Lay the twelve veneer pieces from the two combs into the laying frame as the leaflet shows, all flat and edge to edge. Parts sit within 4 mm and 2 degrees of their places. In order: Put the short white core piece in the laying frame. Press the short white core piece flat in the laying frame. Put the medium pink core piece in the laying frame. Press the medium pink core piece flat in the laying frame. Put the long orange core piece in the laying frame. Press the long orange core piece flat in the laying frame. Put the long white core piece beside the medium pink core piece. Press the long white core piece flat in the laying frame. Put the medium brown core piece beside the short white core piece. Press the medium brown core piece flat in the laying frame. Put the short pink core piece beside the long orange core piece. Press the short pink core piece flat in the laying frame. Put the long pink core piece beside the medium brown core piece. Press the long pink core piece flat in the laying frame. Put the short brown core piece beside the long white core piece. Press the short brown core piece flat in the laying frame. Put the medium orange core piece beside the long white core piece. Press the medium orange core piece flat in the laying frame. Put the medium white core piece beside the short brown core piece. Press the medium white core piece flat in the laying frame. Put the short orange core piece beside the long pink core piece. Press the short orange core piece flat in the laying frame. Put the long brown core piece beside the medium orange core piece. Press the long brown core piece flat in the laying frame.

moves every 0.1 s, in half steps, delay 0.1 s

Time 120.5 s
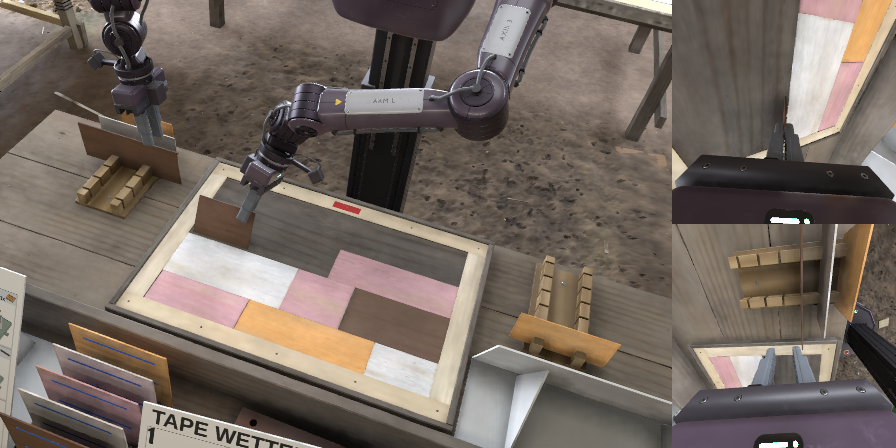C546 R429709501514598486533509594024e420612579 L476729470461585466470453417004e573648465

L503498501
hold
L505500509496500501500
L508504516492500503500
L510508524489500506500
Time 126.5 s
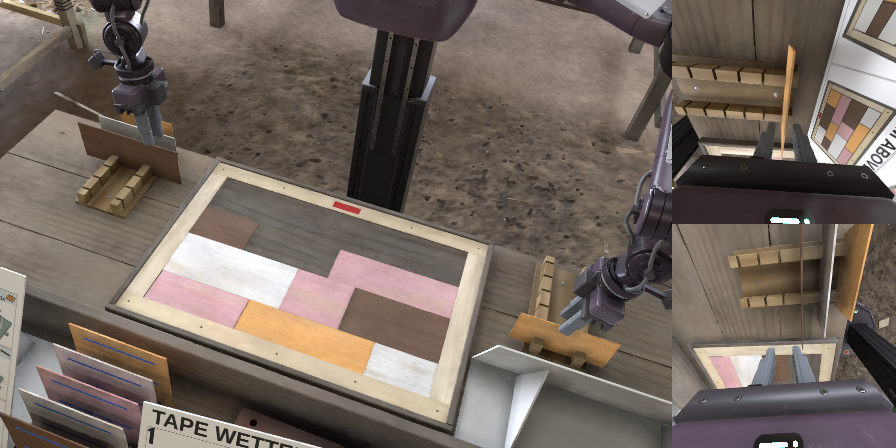C546 R430709501514598486533509594024e420612579 L624725412476597508467500406024e649619470

L506520500
hold
hold
hold
hold
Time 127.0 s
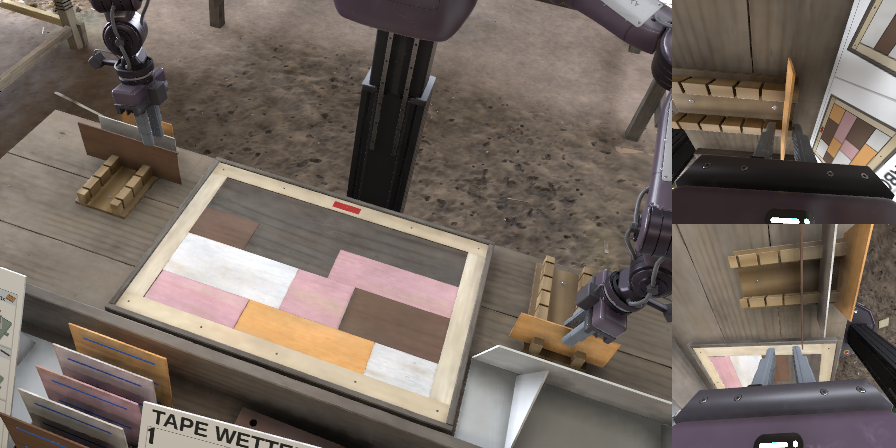C546 R430709501514598486533509594024e420612580 L625729411476597509467500406024e648620469

L499498503
L497498503
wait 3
L501498502500500500476
hold
hold
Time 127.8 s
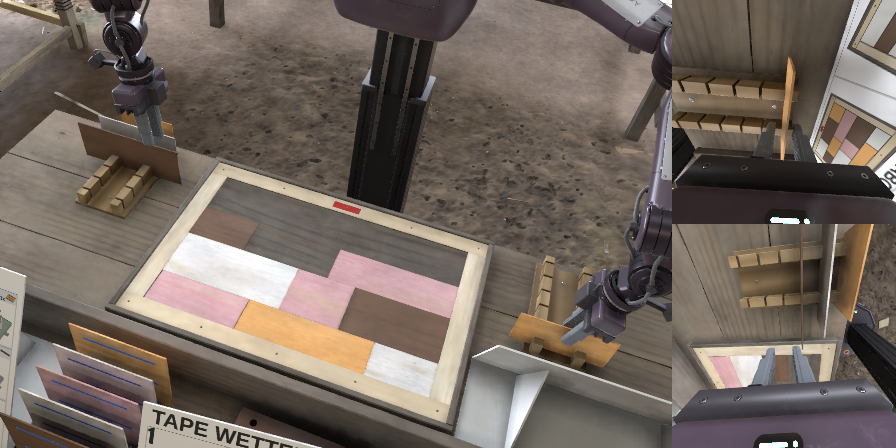C546 R430709501514598486533509594024e420612579 L625729411476597509467500406024e648620469

hold
hold
hold
hold
hold
R496500512503500501500 L499486503
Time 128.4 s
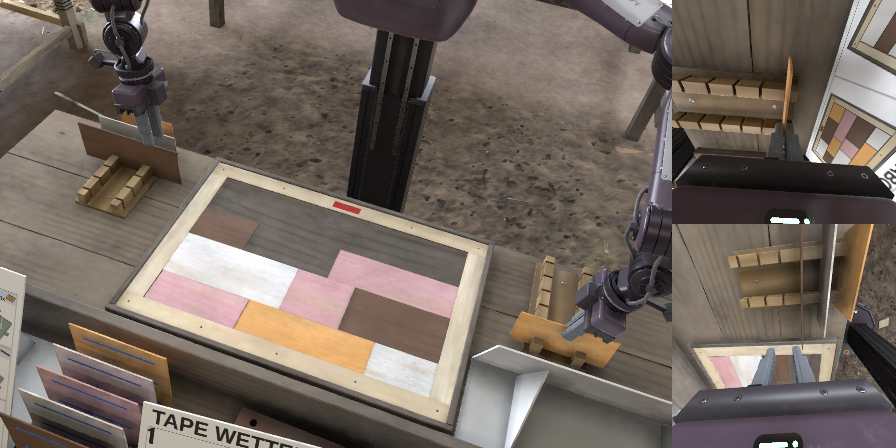C546 R430709501514598486533509594024e420612579 L625729411476597509467500406002e648620469

R485502532506500506500 L497462503
R473506558509500509500 L479450511
R463510580513502513500 L446454522
R460520583513502515500 L420466531
R461532572512500511500 L406482536
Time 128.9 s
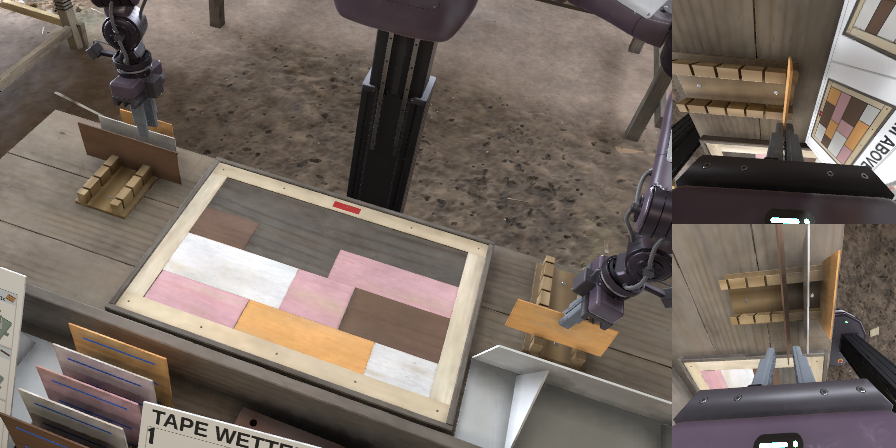C546 R424710512507599493533504594024e422613586 L619720413476597509467500406002e652616472

R467544553509500508500 L401494537e489496491
R477550531506500506500 L399498538500500500500
R486546515 L401498537496500501500
R490540508 L404500541493500504500
R496526506 L405500544489500506500
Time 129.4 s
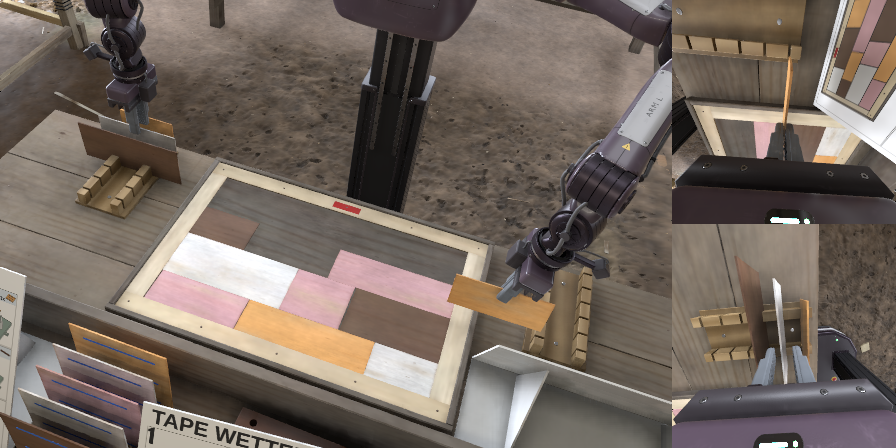C546 R416723524500600500533500594024e422613586 L589718424476597506467498406002e649617469

R501510504 L406500546487500504500
L406502546485500505500e477510482
L405502544485500507500e472508478
L405502544485500507500
L405502544485500505500
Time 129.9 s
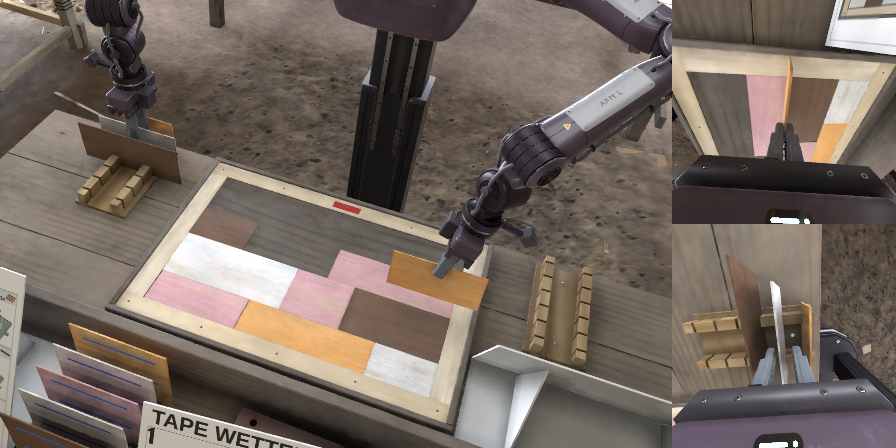C546 R415726525500600500533500594024e421613585 L562719436471596494468484407002e643620465

L405502544485500505500
L407502544485500507500
L408502546485502507500e434524472
L407500544485500505500e423524471
L407500544485500505500e416528475
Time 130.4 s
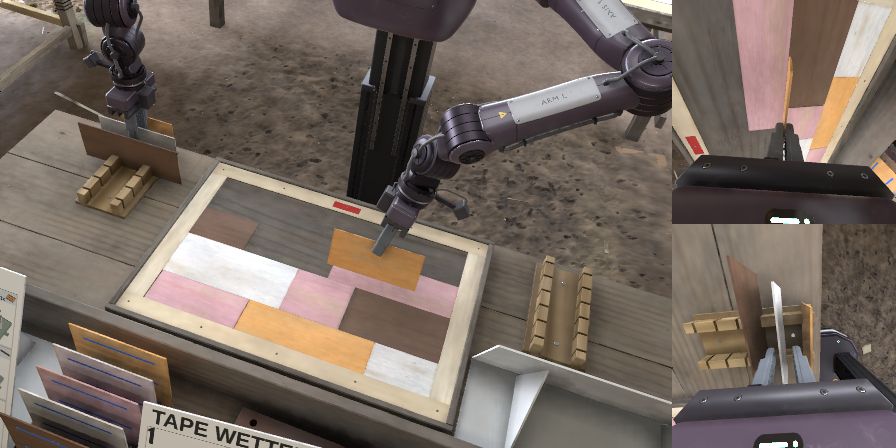C546 R415726525500600500533500594024e421613585 L535719447466592481468470410002e626627457

L405502544485500507500e411530481
L411502542485500507500e410528488
L418500540487500504500
L428502537489500504500
L440508529492500503500
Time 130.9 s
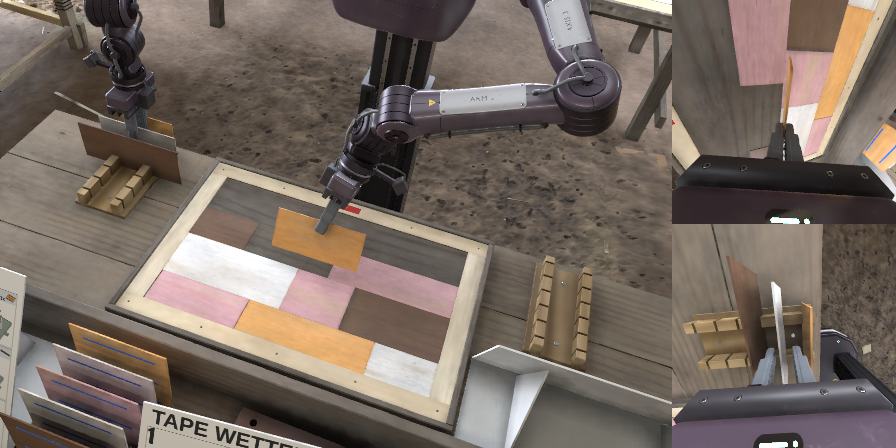C546 R415726525500600500533500594024e422613585 L509720459462587469470457415002e602635454

L458516518494500502500
L477528508
L492534501
L499530498
L501520497
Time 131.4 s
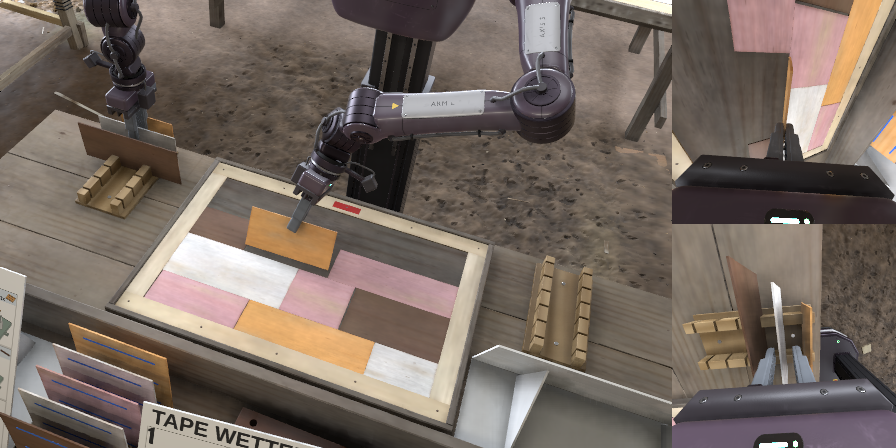C546 R415726525500600500533500594024e422613585 L500727461462586466471453416002e594640456

L502508499
L503502501
hold
hold
R503498501500500500476 L503500501500500500522
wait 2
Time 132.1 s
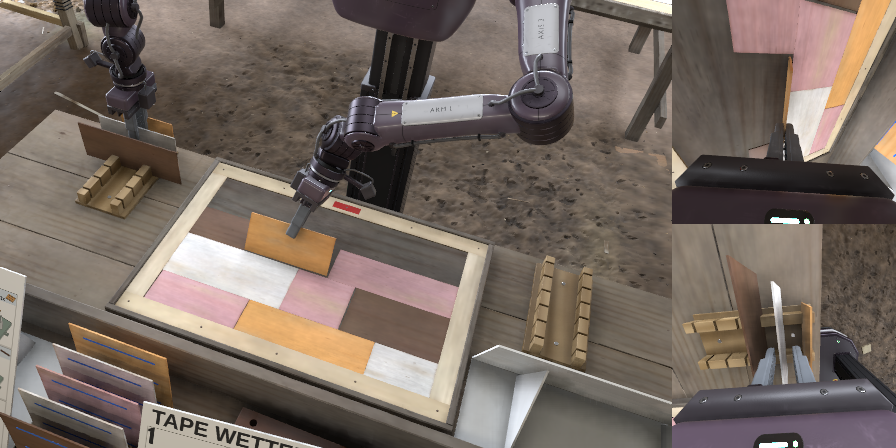C546 R415726525500600500533500594024e422613585 L500729461461585466471453416002e595640456

hold
hold
hold
hold
hold
L504502505496500501500
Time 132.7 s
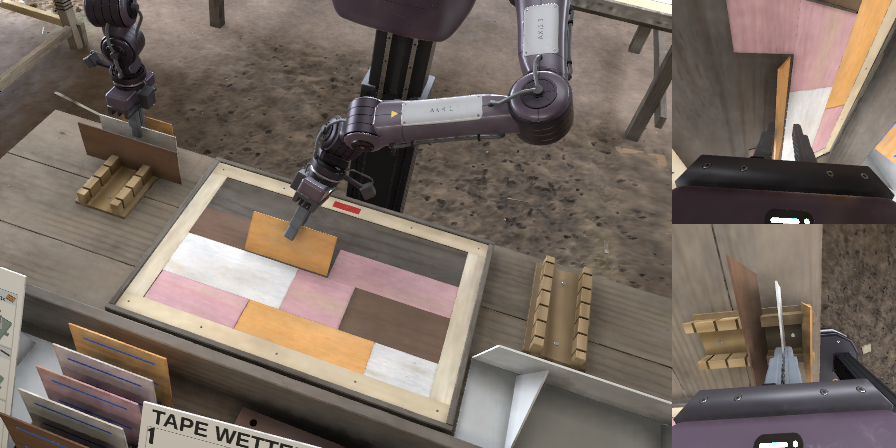C546 R415726525500600500533500594002e422613585 L500729461461586466471453416024e594641456

L507506515492502503500
L510510524491502505500e492500503
L513514525487500506500e488500502
L513518525487500504500e484504503
L510524524
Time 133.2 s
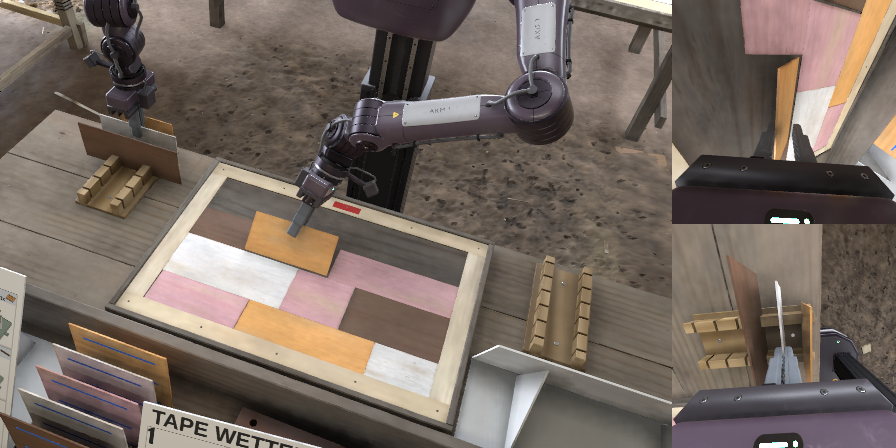C546 R415726525500600500533500594002e422613585 L502732466459581459472445421024e593641456

L509524520
L508520516
L509512520
L512504530
L506500513
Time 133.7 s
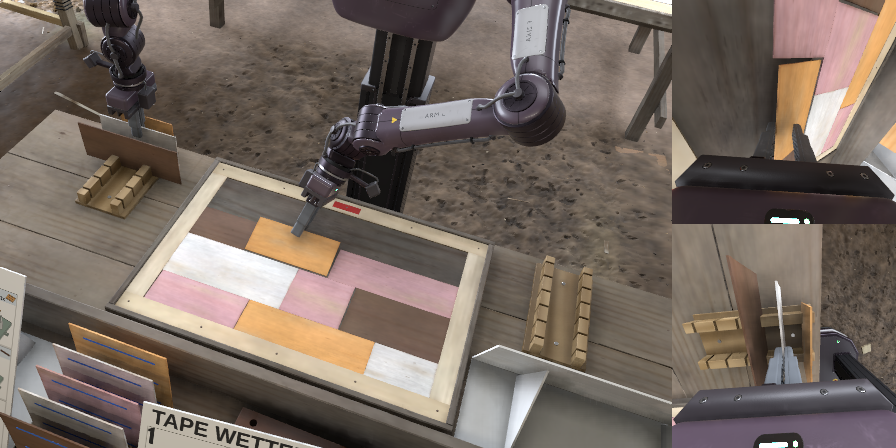C546 R415726525500600500533500594002e422613585 L504738471458580457472444422024e591643458

L494498475
L489502460
L493508473
L503506491
L513506496e499492496
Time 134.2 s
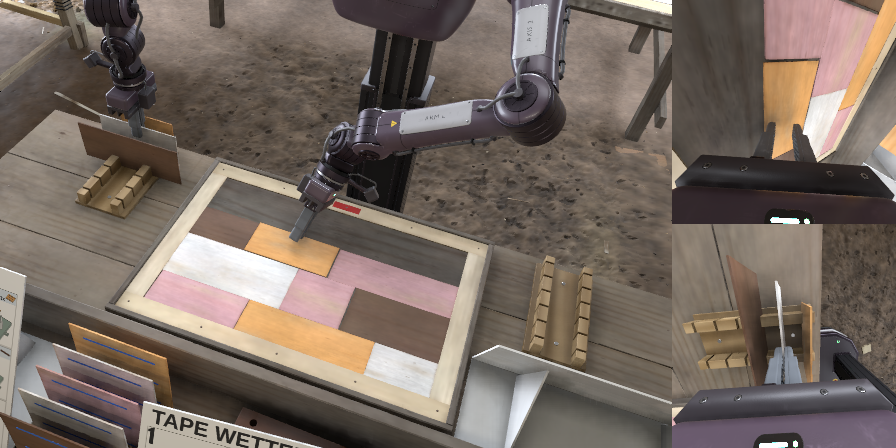C546 R415726525500600500533500594002e421613585 L502738467458580458472444422023e591643457

L519506494
L521504495
L518506490
L507506483
L501506478
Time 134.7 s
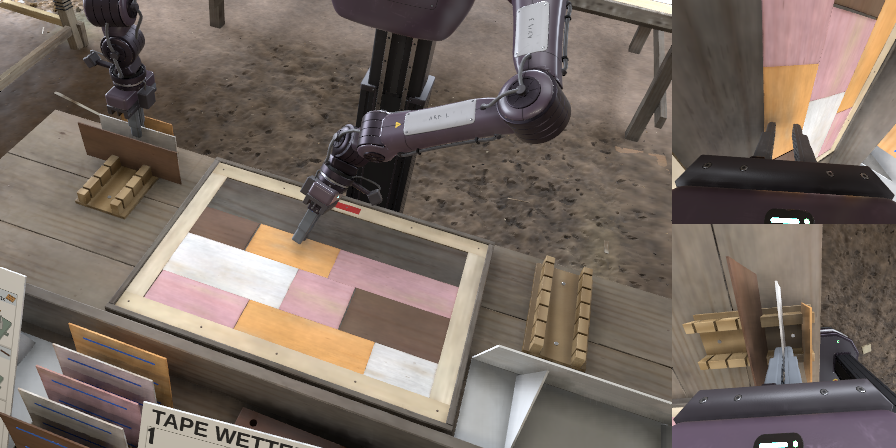C546 R415726525500600500533500594002e421613585 L504738466457580458473444422023e592641456

hold
L503506484497498499500
hold
L503504491
R503486501 L504492492
